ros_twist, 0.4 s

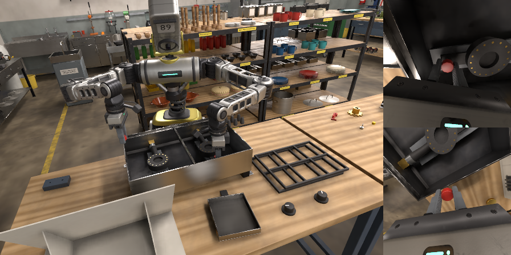R 452 -178 210, 0 0 -100, 100 4 0, 26. L 474 194 102, 0 0 -100, -100 4 0, 26. Base. Camera 1240 114 689, -87 -2 -50, 1 100 -6

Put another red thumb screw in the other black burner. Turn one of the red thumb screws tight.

right_twist: {linear: {x: 0.119, y: 0.202, z: -0.091}, angular: {x: -0.01, y: 0.01, z: 1.70}}
right_gripper: {position: 0.000}
left_twist: {linear: {x: 0.001, y: 0.001, z: 0.000}, angular: {x: 0.01, y: 0.00, z: -1.95}}
left_gripper: {position: 0.001}
cmd_vel: {linear: {x: 0.000, y: 0.000}, angular: {z: 0.000}}
